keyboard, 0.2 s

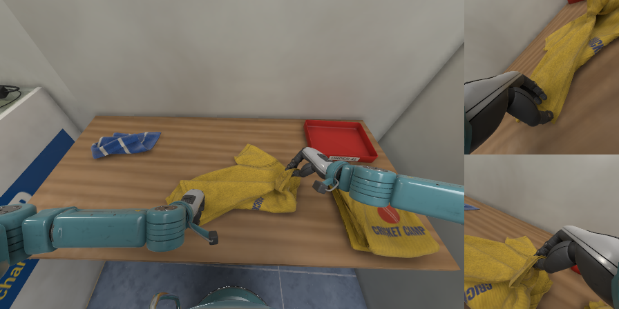R 179 467 328, -43 89 19, 0 -21 98, 0, tips 15 39 125, 22 49 125, 4 46 125. L -100 545 222, 0 100 0, -6 0 -100, 27, tips 15 -26 124, 21 -68 126, 4 -68 125. Base. Head 0 50. Camera 580, 0 77 64, 100 0 0

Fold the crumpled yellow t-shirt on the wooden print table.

L> a1 f1 w1
